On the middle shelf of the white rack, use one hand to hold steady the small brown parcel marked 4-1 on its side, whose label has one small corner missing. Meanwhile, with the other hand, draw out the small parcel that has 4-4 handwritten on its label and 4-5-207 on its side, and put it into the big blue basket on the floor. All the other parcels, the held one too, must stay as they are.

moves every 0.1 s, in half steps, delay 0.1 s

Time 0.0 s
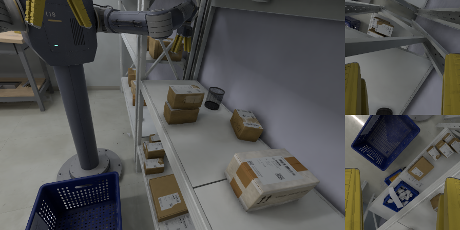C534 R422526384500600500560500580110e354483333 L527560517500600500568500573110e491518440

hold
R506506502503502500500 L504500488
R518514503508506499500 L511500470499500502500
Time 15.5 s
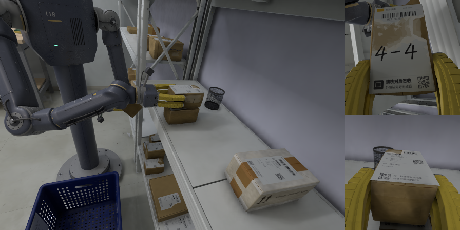C534 R519575394595503531531500405078e384607367 L454611418580453462559574533080e434641523

L450632456530522500500e502500504
L452632458530522503500e501500496
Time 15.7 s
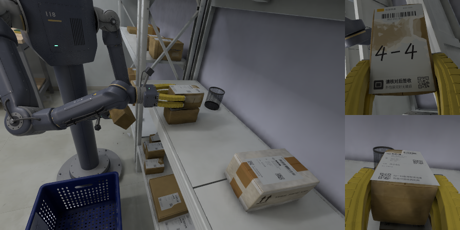C534 R519575394595503531531500405078e384607367 L449625414576458451562570536080e434641523

L453632459529520505500e497500488
L452632460531520506500e495502481
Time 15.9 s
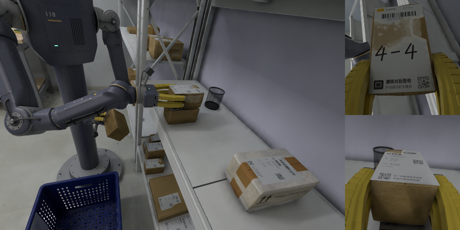C534 R519575394595503531531500405078e384607367 L444639409573464442564566539080e433641521

L451632462531520506500e494502478
L453632463532520507500e494502472
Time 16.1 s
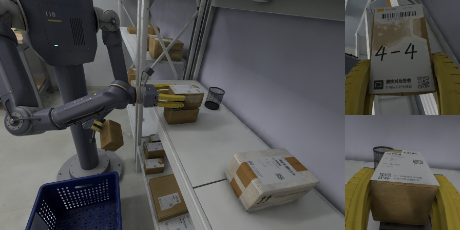C534 R519575394595503531531500405078e384607367 L438653405569472433566563541080e432641519

L454632464532520507500e492502468
L453634466534520509500e490500464
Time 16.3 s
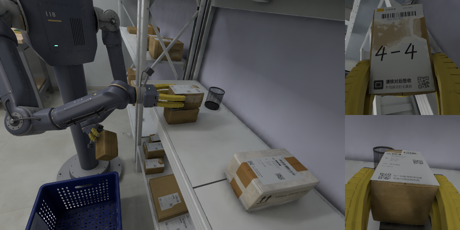C534 R519575394595503531531500405078e384607367 L434667402565481426567560544080e431641515

L455636467534522509500e491500460
L455636467535524510500e489498456
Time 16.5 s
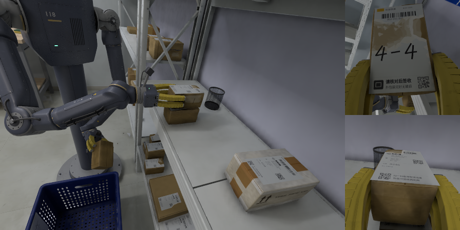C534 R519575394595503531531500405078e384607367 L429682398559492420569556545080e429642510

L458638470538526509500e492498455
L461638472540528511500e492496451
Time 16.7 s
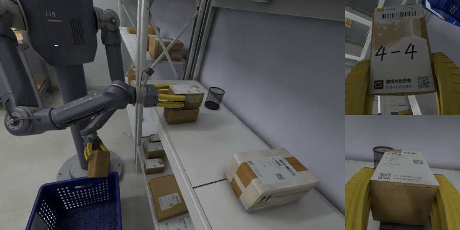C534 R519575394595503531531500405078e384607367 L424696395552504415572552546080e428641505

L466640479541532512500e497494452
L472640481544534512500e500492447
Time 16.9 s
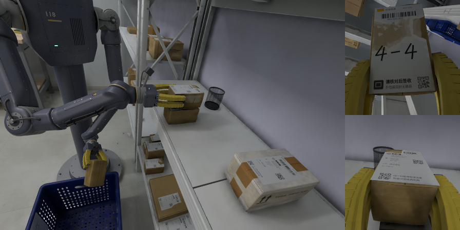C534 R519575394595503531531500405078e384607367 L421711393542518411575548545080e427641499

L478636486547538511500e506488446
L485624491547538511500e510486445
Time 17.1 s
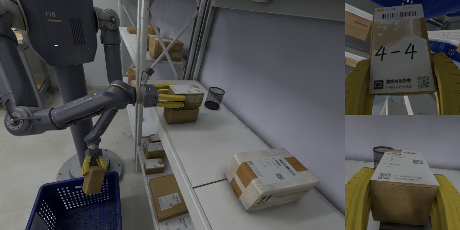C534 R519575394595503531531500405078e384607367 L419722391533529410578545543080e427640496

L493612499547538511500
L498596503547538511500
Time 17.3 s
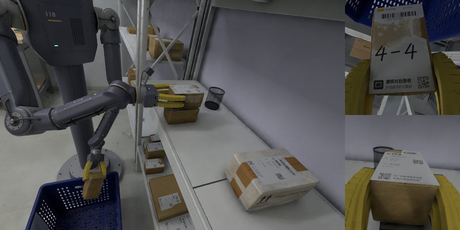C534 R519575394595503531531500405078e384607367 L417737391516549414583541538080e427638487

L501576508544532509500
L503558510538526507500
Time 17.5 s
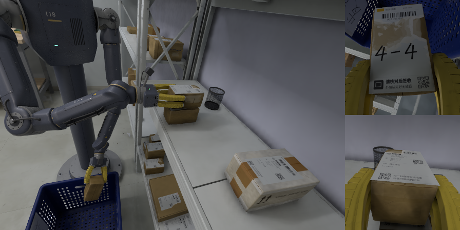C534 R519575394595503531531500405078e384607367 L417746392504562422586538534080e428636482

L500540510530520503500
L502528507522514502500
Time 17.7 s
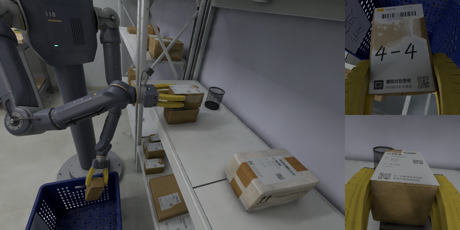C534 R519575394595503531531500405078e384607367 L418751393497571429588535531080e428635478

L500514503512508501500
L501504498
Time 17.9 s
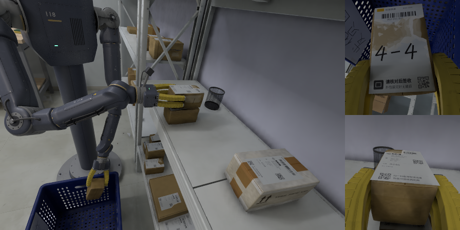C534 R519575394595503531531500405078e384607367 L418752393494574433589534530080e428634476

hold
hold
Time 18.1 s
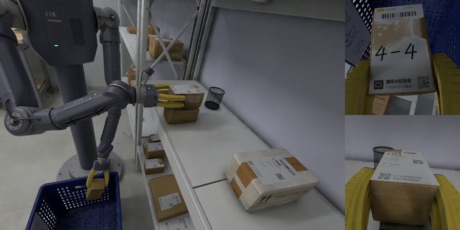C534 R519575394595503531531500405078e384607367 L418752393494574433589534530080e428634475

L500500500500500500527
hold
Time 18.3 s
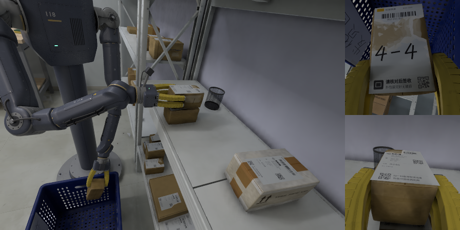C534 R519575394595503531531500405078e384607367 L418753393494574434589534530080e428634475

hold
hold
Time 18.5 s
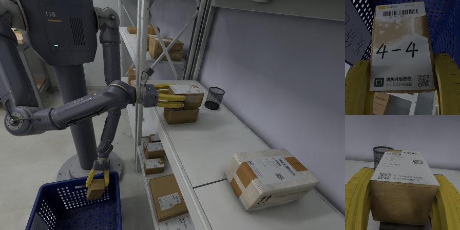C534 R519575394595503531531500405078e384607367 L418752393494574433589534530099e428634475

L500500500
hold
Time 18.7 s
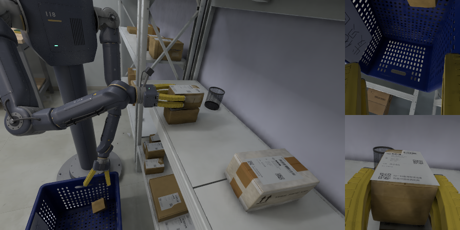C534 R519575394595503531531500405078e384607367 L418752393494574433589534530110e428634475

hold
hold
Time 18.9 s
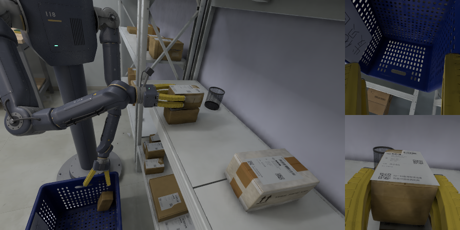C534 R519575394595503531531500405078e384607367 L418752393494574433589534530110e428634475

hold
hold
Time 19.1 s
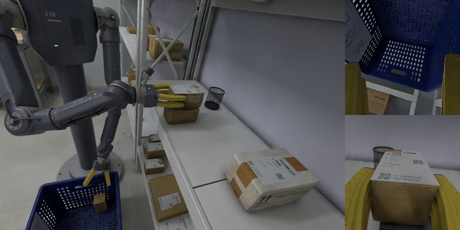C534 R519575394595503531531500405078e384607367 L418752393494574433589534530110e428634475

R500500500500500500530 L499498502
L494492501496496499500
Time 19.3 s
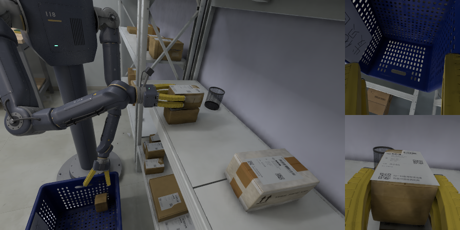C534 R519575394595503531531500405078e384607367 L418752393494574433589534530110e428634476

L498480499488492499500
L501468496484488498500
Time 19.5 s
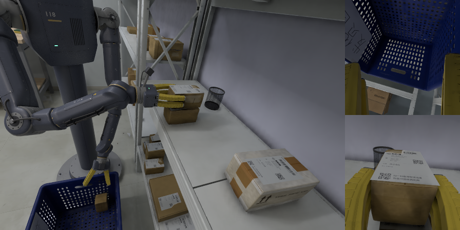C534 R519575394595503531531500405080e384607367 L417751393495573432589534531110e428634477

L507460498481484495500
L501452498476482494500
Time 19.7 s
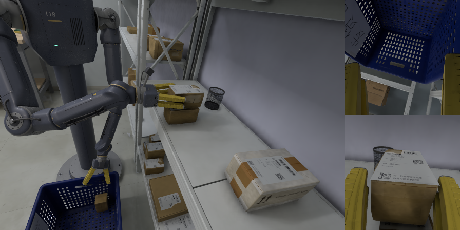C534 R519575394595503531531500405109e384607367 L418747393501568426587535534110e431637485

L502444497474480495500
L501440496471478495500
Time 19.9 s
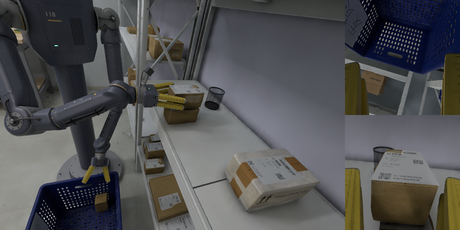C534 R519575394595503531531500405110e384607367 L418743392506563422586536536110e431637488

R497500498 L501438496469478494500
R484500495 L500440497469478494500
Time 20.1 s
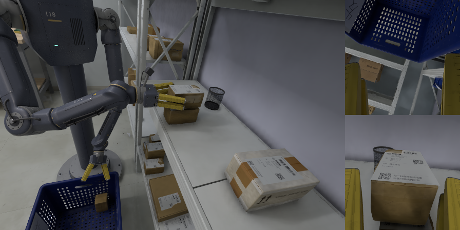C534 R519575394595503531531500405110e384607367 L418735392516552416583539540110e431639494

R466498489 L500442497471478495500
R448498482 L498448496474480495500
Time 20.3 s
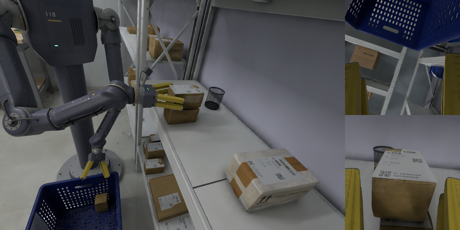C534 R516575393595503531531500405110e381608366 L418729392523544413580542542110e429640497

R434498477 L498454496476482494500
R429498478 L497462498480486497500
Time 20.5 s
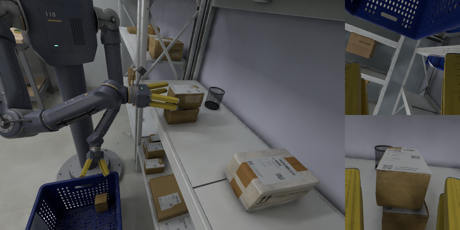C534 R509575391595503531531500405110e375609363 L418724391530536412578544544110e427640497

R430496479 L498470499484490498500
R444500481 L500484500491494498500
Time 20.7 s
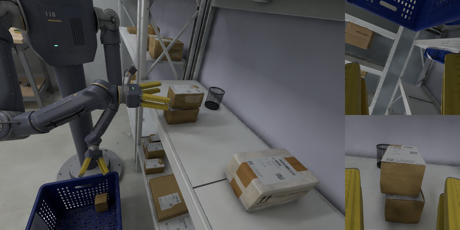C534 R501574389595503531531500405110e368611361 L418721391533531411577546545110e425641498

R457498484 L498494499
R476500492
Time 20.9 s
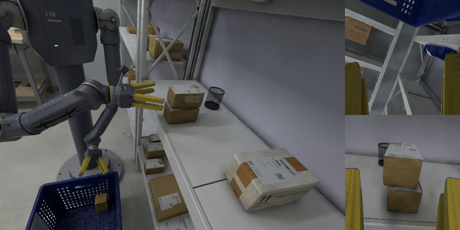C534 R496574387595503531531500405110e364611359 L418720391534530411577546545110e425641498

R491500498
hold
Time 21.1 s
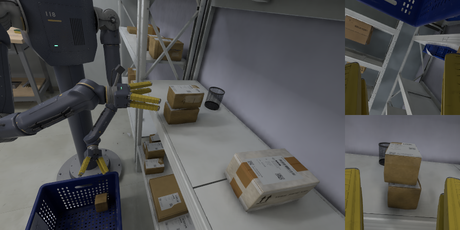C534 R495574387595503531531500405110e362611358 L418720391535529411577546545110e424641498

hold
L514496511500492500500
L532492525500484500500
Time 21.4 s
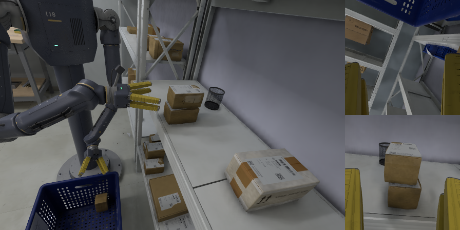C534 R495574387595503531531500405110e362611358 L418720391535529411577546545110e424641498

L549488538500476500500
L560484544498470499500e505504536
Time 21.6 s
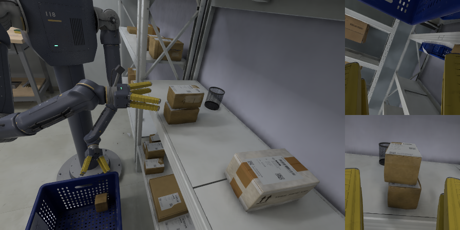C534 R495574387595503531531500405110e362611358 L423719395541530414573546551110e425641502

L567484554498464499500e503504538
L573482556500462500500
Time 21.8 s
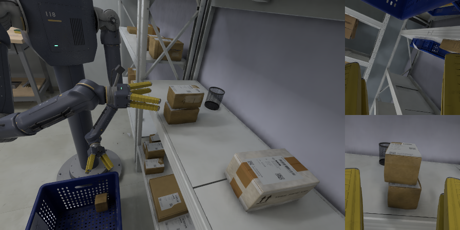C534 R495574387595503531531500405110e362611358 L427718398548530417569546556110e425642505

L570482557500462500500
L562482551498466499500
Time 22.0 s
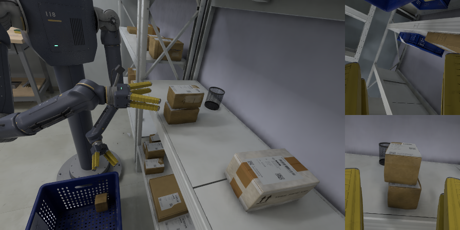C534 R495574387595503531531500405110e362611358 L437715406561530427558546567110e425642511

L551486542500472497500
L539490531500478497500
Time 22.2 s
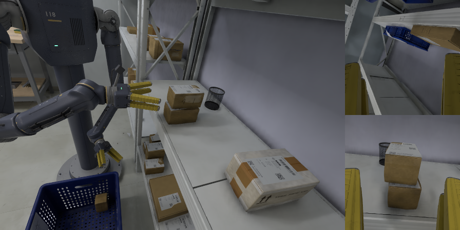C534 R495574387595503531531500405110e362611358 L443714411569530434550546573110e424642514

L521494516500486500500
L506498505
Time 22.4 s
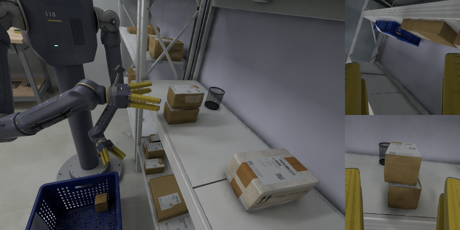C534 R495574387595503531531500405110e362611358 L447713414574529439545546577110e424642515

hold
hold
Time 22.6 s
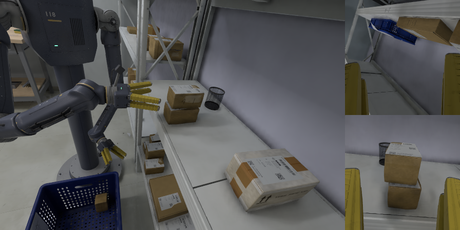C534 R495574387595503531531500405110e363611358 L447713414574530440544546577110e424642515

hold
hold
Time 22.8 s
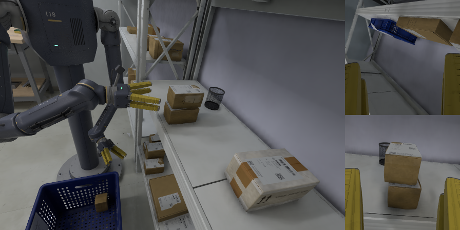C534 R495574387595503531531500405110e363611358 L447713414574530440544546577110e424642514

hold
hold
